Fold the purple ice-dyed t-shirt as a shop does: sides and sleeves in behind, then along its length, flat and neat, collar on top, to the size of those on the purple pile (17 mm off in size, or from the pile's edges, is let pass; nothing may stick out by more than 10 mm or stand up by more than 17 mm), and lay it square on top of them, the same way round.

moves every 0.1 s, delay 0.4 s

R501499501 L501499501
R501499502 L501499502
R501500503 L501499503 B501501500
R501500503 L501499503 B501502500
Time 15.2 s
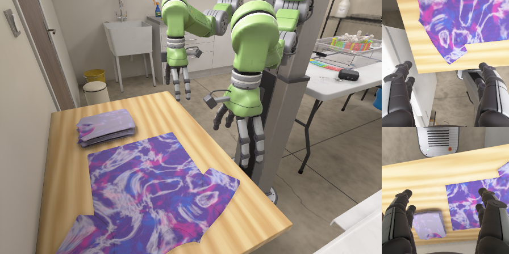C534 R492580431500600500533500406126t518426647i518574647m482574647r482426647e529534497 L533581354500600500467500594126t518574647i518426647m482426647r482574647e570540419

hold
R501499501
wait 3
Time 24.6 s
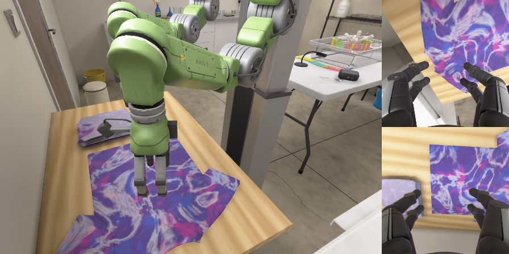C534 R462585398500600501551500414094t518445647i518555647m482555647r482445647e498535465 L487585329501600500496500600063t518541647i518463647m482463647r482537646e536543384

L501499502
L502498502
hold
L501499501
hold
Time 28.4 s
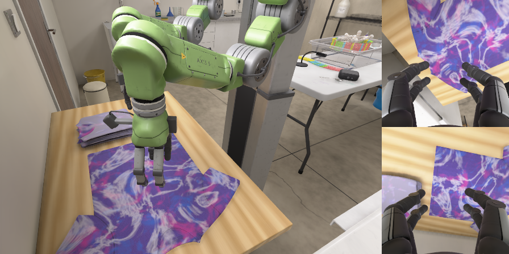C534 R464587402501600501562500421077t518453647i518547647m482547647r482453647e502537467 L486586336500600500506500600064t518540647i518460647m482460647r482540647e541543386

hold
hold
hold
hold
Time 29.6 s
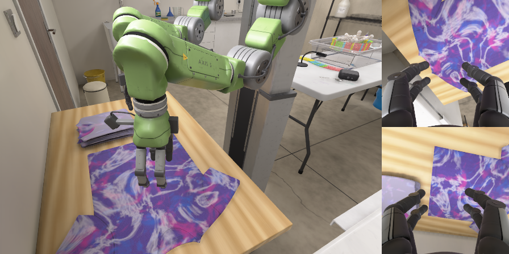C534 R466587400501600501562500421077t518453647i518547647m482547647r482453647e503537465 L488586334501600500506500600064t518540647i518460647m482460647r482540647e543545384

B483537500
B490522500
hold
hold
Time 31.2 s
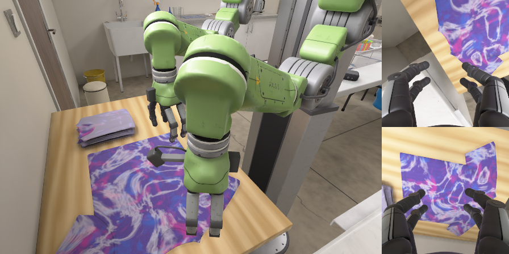C534 R489587377501600501562501421078t518453647i518547647m482547647r482453647e527537442 L512586311500600500506500600064t518540647i518460647m482460647r482540647e566545361

R500505510500492500500t500511500i500488500m500488500r500512500 L488503517500506501500t500496499i500506499m500506499r500494499
R499506511500491500500t500511500i500488500m500488500r500512500 L488503518500507501500t500487496i500519495m500519495r500481495
R499506511500491500500t500507499i500489498m500489498r500511498 L489504519500507500500t500498500i500501500m500501500r500499500
R501499501500500500500t500502500i500498500m500498500r500502500 L501499501500500500500t500490498i500512497m500512497r500488497
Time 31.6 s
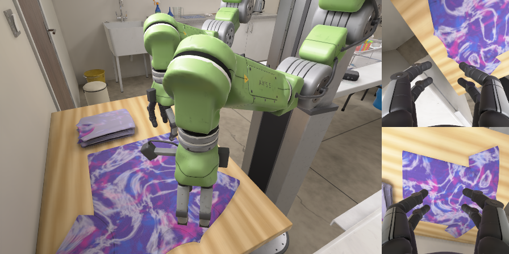C534 R489589379501600501567501426063t518461647i518540647m482540647r482460647e527537444 L508587315501600500511500599048t518532647i518468647m482468647r482532647e566545362

Rt500503499i500497499m500497499r500503499 Lt500485496i500520493m500520493r500480493
Rt500513496i500483495m500483495r500517495 Lt500478492i500530487m500530487r500470487
Rt500523492i500468488m500468488r500532488 Lt500484493i500523489m500523489r500477489
Rt500526489i500464483m500464483r500536483 Lt500493496i500510495m500512494r500488494
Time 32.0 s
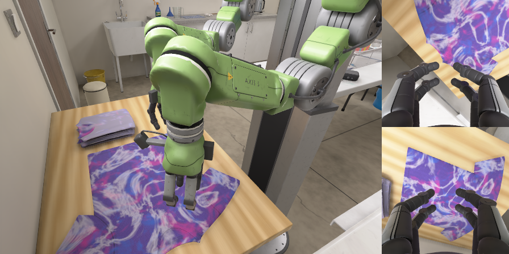C534 R488591383501600501575500434038t518472646i518527646m482527646r482473646e529537447 L503589322501600500520500598028t518523645i518479645m482479645r482521645e566546362

Rt500493503i500510504m500510504r500490504 Lt500515505i500480508m500482507r500518507
Rt500483506i500523508m500521507r500479507 Lt500517505i500477508m500480507r500520507
Rt500483506i500523508 Lt500517505i500477507m500479506r500520506
Rt500492502m500511503r500489503 Lt500508502m500488502
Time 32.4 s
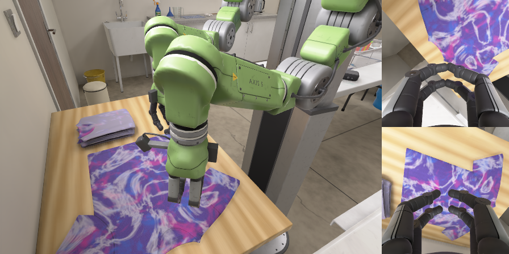C534 R488590382501600502573501432002t518489641i518507640m482507640r482493640e528537446 L505588319500600500517500599000t518508641i518497638m482495640r482505640e566545362

Li500495501m500495501
R500501502500499500500 L499501502500501500500
R500502503500498500500 L495502505500502500500m500501500
R500502505500497500500 L493503507500503500500m500501500
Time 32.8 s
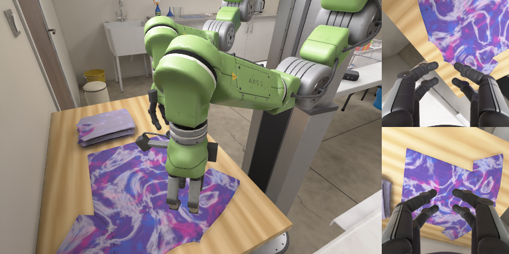C534 R488590382501600502573500431032t518475646i518523646m482524646r482476646e528537446 L505588320500600500517500599033t518525646i518477646m482476646r482524646e566545362

R501502505500496500500 L492503508500503500500
R501502506500495500500 L492503509500503500500
R500503506499495500500 L491503509500503501500
R500503506499495500500 L491504509500504501500
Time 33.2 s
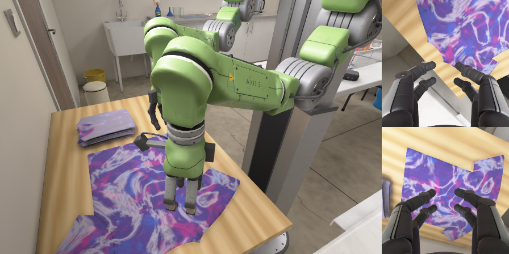C534 R488591383501600502574500433035t518474646i518526646m482526647r482474647e528537446 L503589321500600500519500598037t518526647i518473647m482473647r482526646e565545362

R501503507500495500500 L492504510500504500500
R500503507500494501500 L492504510500504500500
R500503507500494501500 L491504510500505500500
R500504507500494500500 L492505511500505500500
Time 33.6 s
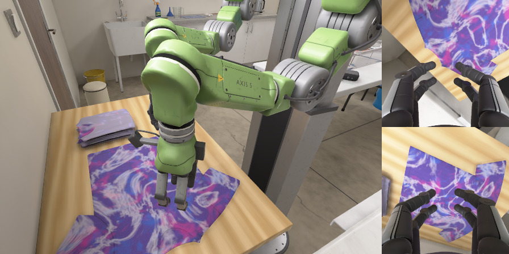C534 R488592385501600501578500438035t518474646i518526646m482526647r482474647e529538448 L499591324500600500523500597037t518526647i518473647m482474647r482526646e564546361

R500504507500494500500 L493505511500505500500
R500505508500494500500 L493505511500505501500
R501504508500494500500 L493505511500505501500
R500504508500493500500 L494506511500505500500
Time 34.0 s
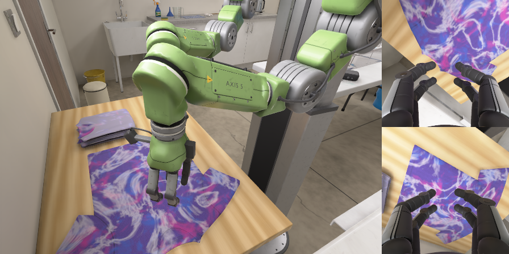C534 R488593387500600501583500445035t518474646i518526646m482526647r482474647e530538450 L495593328501600500530500595037t518526647i518473647m482474647r482526646e563547361

R500504508500493500500 L495506511500505500500
R500505509500493500500 L496505512500506501500
R500505509500493500500 L497505512500506501500
R501505509500492500500 L498505511500506500500
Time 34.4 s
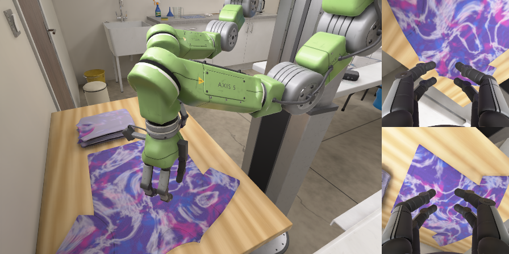C534 R487595390501600501588500452035t518474646i518526646m482526647r482474647e532538452 L492595332500600500537500593037t518526647i518473647m482474647r482526646e562548361

R500505509500492501500 L498505511500506500500
R500504509500492501500 L500506511500506500500
R500505509500492500500 L501506511500506500500
R500505509500492500500 L503506511500506500500
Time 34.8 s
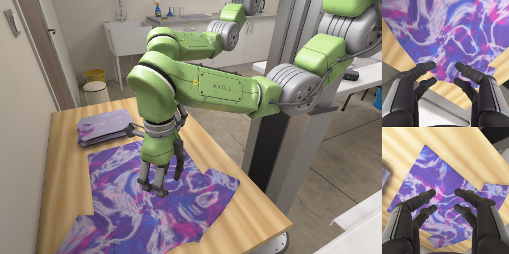C534 R487598394501600501592500462035t518474646i518526646m482526647r482474647e533539454 L490598336500600500544500590037t518526647i518473647m482474647r482526646e562549361

R500505509500492500500 L503506511500506500500
R500505509500493500500 L505506510500506500500
R500505509500492500500 L506505510500506500500
R500505509500492500500 L507505510501506501500
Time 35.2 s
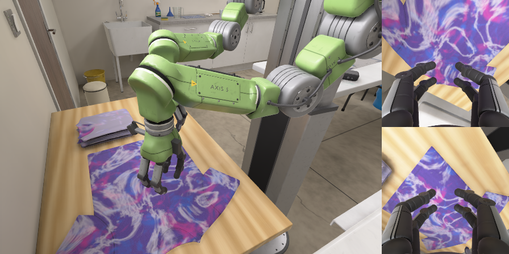C534 R486600397500600501596500473035t518474646i518526646m482526647r482474647e535539456 L489600341500600499552500585037t518526647i518473647m482474647r482526646e562550362

R500505509500492500500 L508505510501506500500
R500503507500494501500 L507504508500505500500
hold
R501500501
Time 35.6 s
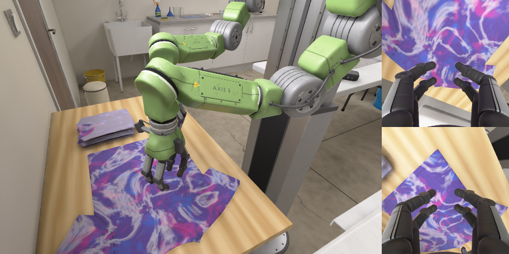C534 R486602401500600501599500484035t518474646i518526646m482526647r482474647e536539458 L491603345500600499559500581037t518526647i518473647m482474647r482526646e565551363

hold
hold
hold
hold
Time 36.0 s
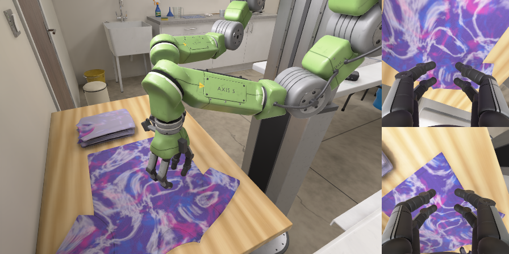C534 R486603403500600501600500491035t518474646i518526646m482526647r482474647e538539460 L493604347500600500564500577037t518526647i518473647m482474647r482526646e568552364

L500500500
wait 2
R501500501 L502500501e501495500
R500502504499497500500 L505502503500503500500e506496501
R500504507499494500500 L509504507500505500500e510499502
R501506509500492500500 L513506509500506500500e513502502
R500504509500492500500 L513504509500506500500e514502502
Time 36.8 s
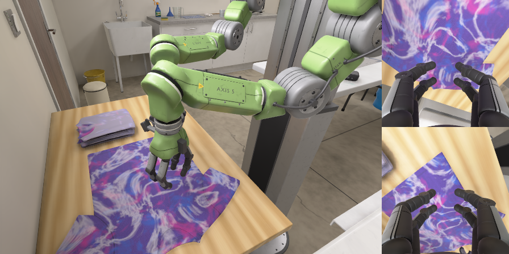C534 R486603403500600501600500491035t518474646i518526646m482526647r482474647e538539460 L493605347500600500564500577037t518526647i518473647m482474647r482526646e568552363

R500505509500492500500 L515505508500506500500
R500505509500492500500 L515505508500506500500
R500505509500492500500 L516505508500506500500
R500505508500493500500 L517504507500506500500
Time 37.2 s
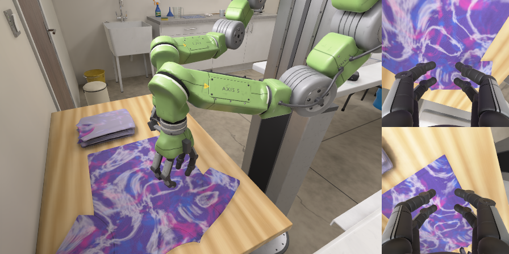C534 R486605405500600500600500500035t518474646i518526646m482526647r482474647e539539461 L497606350500600500569500573037t518526647i518473647m482474647r482526646e571551364

R500505508500493500500 L517504507500506500500
R499504508500493500500 L518504507500505500500
R499504508500493501500 L519504506500505500500
R500504508500493501500 L519504506500505500500
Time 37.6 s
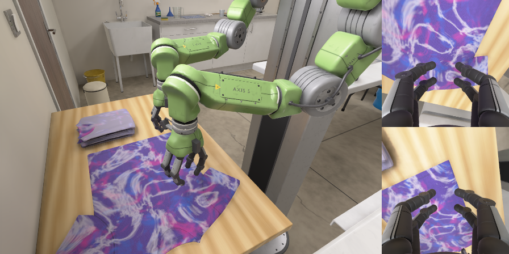C534 R485607409500600500599500511035t518474646i518526646m482526647r482474647e540539462 L503608353500600499575500566037t518526647i518473647m482474647r482526646e578551365

R500504508500493500500 L520504506500505500500
R500504507500493500500 L520504506501505500500
R500504507500494500500 L520504504501505500500
R499504507500494500500 L519503504500505499500
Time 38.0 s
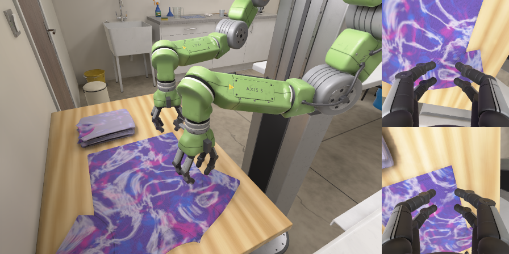C534 R485609412500600500598500521035t518474646i518526646m482526647r482474647e542539463 L510610356500600499580501561037t518526647i518473647m482474647r482526646e585551366

R499504506500494500500 L519503504500505499500
R500504506500495500500 L519503504500504500500
R500504506500495500500 L519503504500504500500
R500503506500495500500 L518503504500504500500
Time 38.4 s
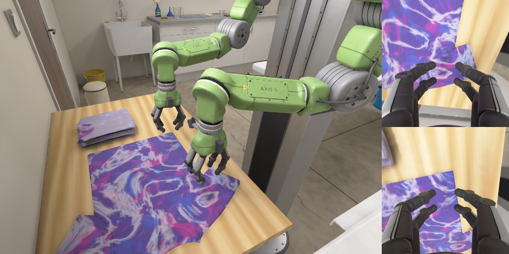C534 R485611415500600500595500530035t518474646i518526646m482526647r482474647e543539464 L518612358500600500584500555037t518526647i518473647m482474647r482526646e594549366

R500503505500495500500 L517502503500504500500
R500503505500496500500 L517502503500503500500
R499503505500496500500 L516502502500503500500
R499502504500497500500 L514502502500503500500
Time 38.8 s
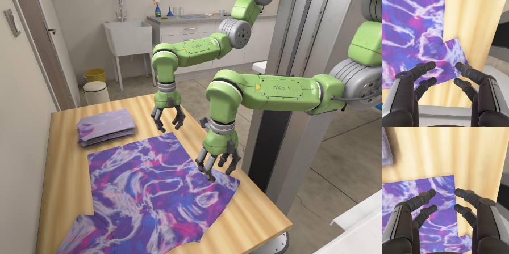C534 R484613418500600500593500538035t518474646i518526646m482526647r482474647e545539464 L526613360500600500587500549037t518526647i518473647m482474647r482526646e602547366

R500501502500498501500 L508501502
hold
hold
hold
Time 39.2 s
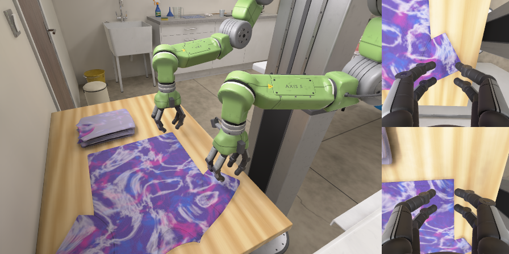C534 R484614420500600500590500543035t518474646i518526646m482526647r482474647e545539464 L533614361500600500589500545037t518526647i518473647m482474647r482526646e608544366

hold
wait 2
L500500500
hold
hold
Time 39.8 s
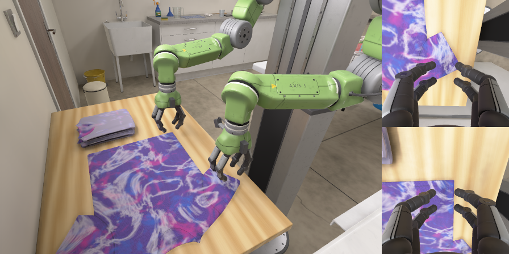C534 R484614420499600500590501544035t518474646i518526646m482526647r482474647e546539465 L534614361500600500590500544037t518526647i518473647m482474647r482526646e610543366

R499501500t500501500i500499500m500498499r500502499 L500502500500497500500t500499500i500501500m500501500r500499500
R499503500t500507498i500490497m500489497r500511497 L500504500500495500500t500492498i500511497m500511497r500490497
R499505500t500502500i500498500m500497500r500503500e499500500 L500505501500493500500t500498500i500502500m500502500r500498500e499506499
R499506501t500505499i500493498m500492498r500508498e499498499 L500505501500491500500t500494498i500509498m500509498r500491498e500508498
R500506501t500512497i500484495m500484495r500516495 L500506501500490500500t500501501i500498501m500497501r500502501
R499506500t500499501i500502501m500503501r500497501 L500506501500489500500r500502501
R499507500 L500507501500489500500
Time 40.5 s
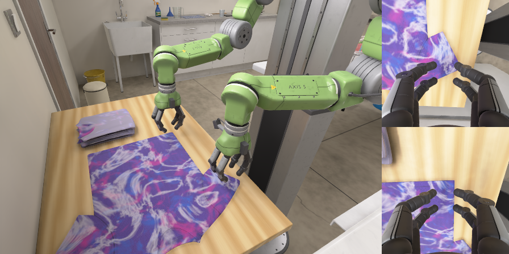C534 R484615420499600500590501544028t518478646i518522645m482521645r482479645e546539464 L534615361500600500588500548029t518523646i518478646m482479646r482522645e610543366

R499507501 L500507501500489500500i500498501
R499507501 L500508501500488500500
R499508500 L499507501500488500500
R499508500 L500507501500489500500
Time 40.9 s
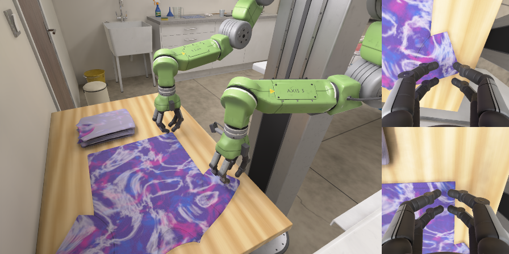C534 R484618420499600500590501544016t518483645i518515644m482514644r482486644e545539464 L534618362500600500579500561028t518522646i518478646m482478646r482522646e610545366

R499507500 L500507501500489500500
R499506501 L500506501500490500500
R500506501 L500505501500491500500
R500505501 L501505502500492500500
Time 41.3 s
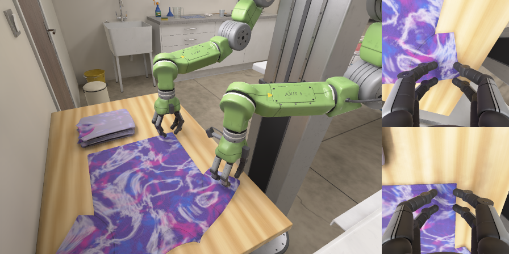C534 R483621420500600500590501544029t518477647i518523646m482523647r482477647e545540464 L534621362500600500568500573030t518523647i518477647m482477646r482523646e610546365

R499504500 L501504501500493500500
L500502500
L500501500
hold
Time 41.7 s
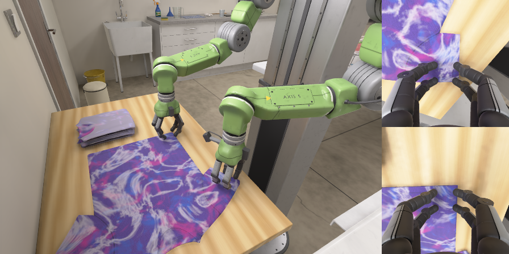C534 R483624420500600500590501544029t518477647i518523646m482523647r482477647e544541463 L534624362500600500557500582030t518523647i518477647m482477646r482523646e609546365

hold
R500501500 L500501500
R500502500 L500502500
R500503500e500500500 L500503500e501505500
R500503501 L500503500
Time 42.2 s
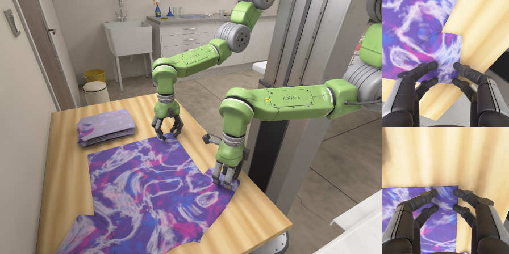C534 R483624420499600500590501544029t518477647i518523646m482523647r482477647e544542463 L534624363500600500553500585030t518523647i518477647m482477646r482523646e609546364

R501503501 L499503500
R500502500 L500502500
R500503500 L500503500
R500503500 L500503500
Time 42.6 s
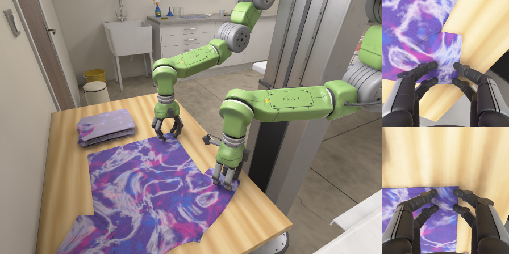C534 R483625420499600500590501544029t518477647i518523646m482523647r482477647e544542463 L534626363500600500553500585030t518523647i518477647m482477646r482523646e609547364

R500502500
hold
Lt500501500
hold
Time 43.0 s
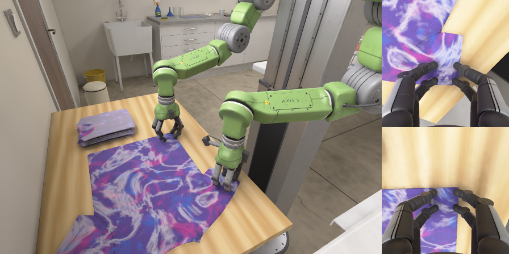C534 R483626420499600500590501544029t518477647i518523646m482523647r482477647e544542463 L534626363500600500553500584030t518523647i518477647m482477646r482523646e609548364

Rt500501500i500498500m500498500r500502500 Lt500499500i500502500m500502500r500498500
R499502499t500505498i500493498m500492498r500507498 Lt500494498i500509497m500508498r500492498
R498502499t500512496i500483495m500483494r500517494 L499502499t500487496i500519493m500518494r500481494
R498501499t500521492i500472488m500471487r500529487e499500499 L499502498t500478491i500531486m500530486r500470486e500505502
R498500499t500524489i500468483m500468483r500533483e499499499 L499501498t500476489i500533482m500532482r500467482e500506503
R498500499t500518492i500476487m500475487r500525487 L499500498t500482492i500523488m500524487r500476487
R498500499t500514494i500480490m500478490r500522490 L499500498t500484493i500521490m500522489r500478489
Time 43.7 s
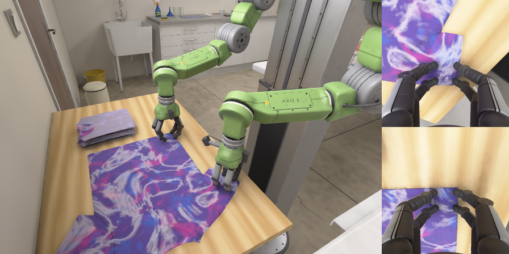C534 R483626420499600500590501544026t518479646i518521646m482521646r482479646e544542463 L534626363500600500553500585027t518521646i518479646m482479646r482521646e609548365

R498500499 L498500498i500521489
R498500499t500517492i500476487m500475486r500525486 L498500498t500482491i500524486m500525486r500475486
R498500499t500518491m500474485r500526485 L499501498t500480490i500525485m500527485r500473485
R497500499t500519490i500474485m500472483r500528483 L499501498i500526484m500527484r500472484
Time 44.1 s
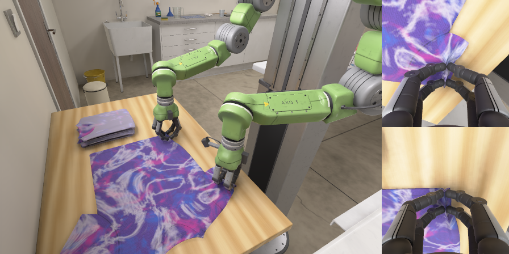C534 R482627420499600500590501544000t518491642i518507641m482508642r482492642e543542462 L533627362500600500553500585000t518510643i518494641m482492641r482508641e609550365

R497500499t500520489i500472483m500470482r500529482 L499501498t500479489i500527483m500529483r500471483
Rt500521489r500530482 L499501498t500479488
R499500499t500521488 L499501498i500528482
Ri500472482m500469481r500530481 Lm500530482r500470482
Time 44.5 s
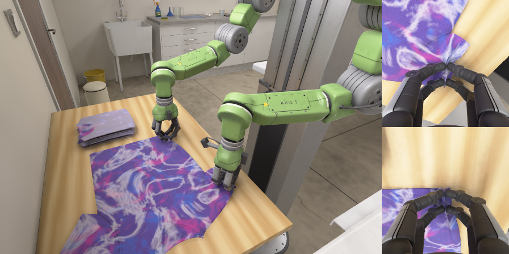C534 R481627419499600500590501544000t518492643i518507643m482508643r482492643e542543462 L533627361500600500553500585000t518509644i518494642m482492642r482508642e608550366

Ri500472483m500470482r500530482
Rm500469481r500530481 Lt500478488
Rt500522488i500472483 Lr500470481
Rr500531480
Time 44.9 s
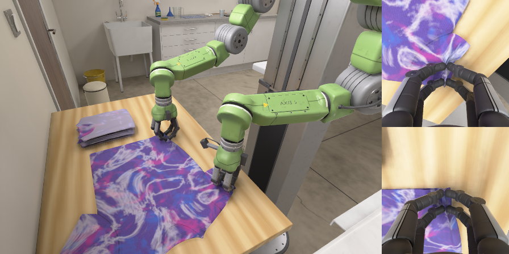C534 R480627419499600500590501544000t518492644i518507643m482508643r482493643e541543461 L532627360500600500553500585000t518509644i518494642m482492643r482508643e608550367

Rt500522487 Li500529482m500530481
Rt500523487i500471482m500468480
L500501500
hold
hold
hold
hold
hold
hold
Rr500532480
hold
hold
Rt501524486
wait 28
R499500500 L497497499500501500500e496495501
R498499500e499495499 L495494497500503500500e495498502
R498498499 L492492496500505500500r500469481e494502502
R499498499m500467479 L492491496500505500500
R498496499 L491488496500506500500
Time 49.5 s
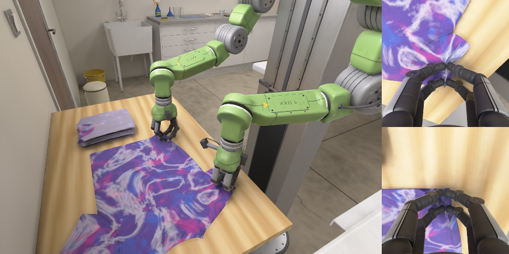C534 R480627419499600500590501544000t519491645i518505642m482508644r482493644e541543461 L532627360500600500554500584000t518509644i518494643m482492643r482508643e608550367

R498496500 L491488496500506500500m500531481
R497496499 L490488495500507500500i500529481
R498496499r500532479 L490488495500507500500
R498497499 L489488494500507500500
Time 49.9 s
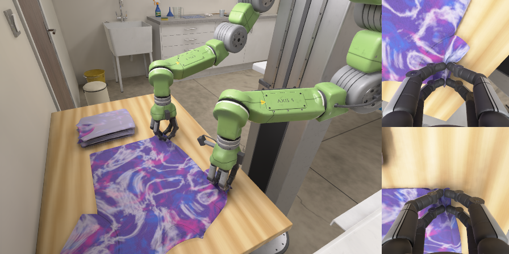C534 R479626419499600500590501544000t519491645i518505642m482508644r482493644e541541461 L529623358500600500559500581000t518509644i518494643m482492643r482508643e605550368

R498496499 L488487494499507500500
R497496499 L488487494500508500500
R497496499 L488487494500508499500
R497496499 L487488494500509500500
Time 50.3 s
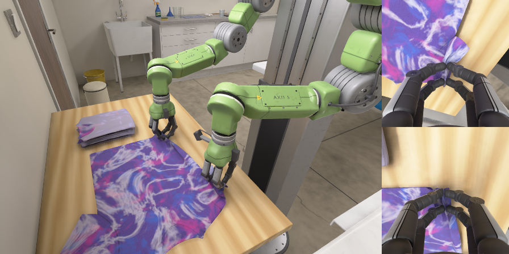C534 R478624418499600500590501544000t519491645i518505642m482508644r482492644e540541460 L525618356500600500567500575000t518509644i518494643m482492644r482508644e602551369

R497496498 L486488494500509500500
R497496498 L487489493500509500500
R497497498 L487489493500509500500
R497497499 L487491493500509500500
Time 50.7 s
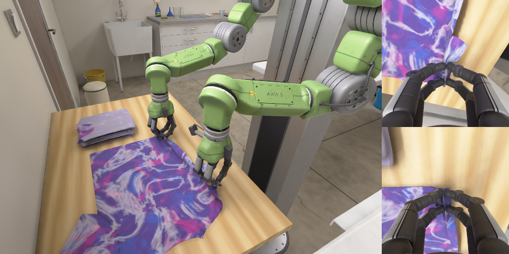C534 R477623418499600500590501544000t519491645i518505642m482508644r482492644e540541460 L520613354500600500575500567000t518509644i518494643m482492644r482508644e596552369

R498497499 L486492494500509500500
R498498499 L486493493499509500500
R498498499 L487495494500509500500t500478487
L492497496500506500500
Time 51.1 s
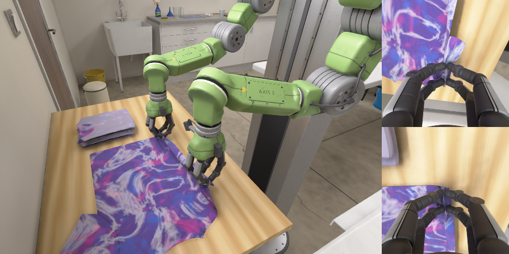C534 R476621417499600500590501544000t519491645i518505642m482508644r482492644e539541459 L515608351500600500583500556000t518509644i518494643m482492644r482508644e590553369

R499499500
hold
hold
hold
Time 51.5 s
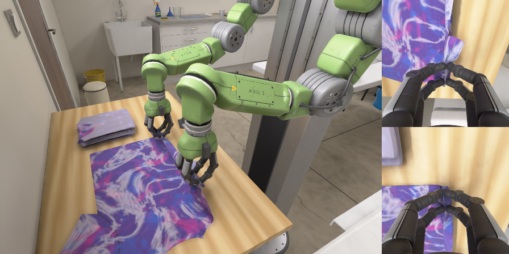C534 R475620416499600500590501544000t519491645i518505642m482508644r482492644e538540459 L509606348500600500589500545000t518509644i518494643m482492644r482508644e583554367

hold
hold
hold
L501499500
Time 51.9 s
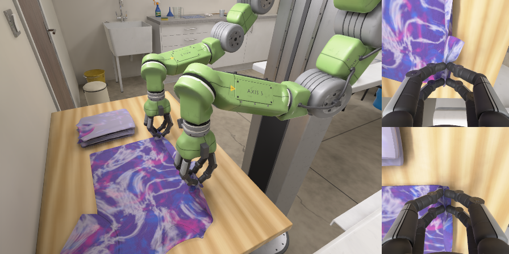C534 R475620416499600500590501544000t519491645i518505642m482508644r482492644e537540458 L509606348500600500590500545000t518509644i518494643m482492644r482508644e582554367

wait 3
R500500499 L495501498500504500500e495495499
R498500499e498496499 L489502495500508500500e488498498
R497500499 L486504493500509500500
R497501499 L486506492500509500500
R497500498 L486506493500510500500
R497501499 L486506493500510501500
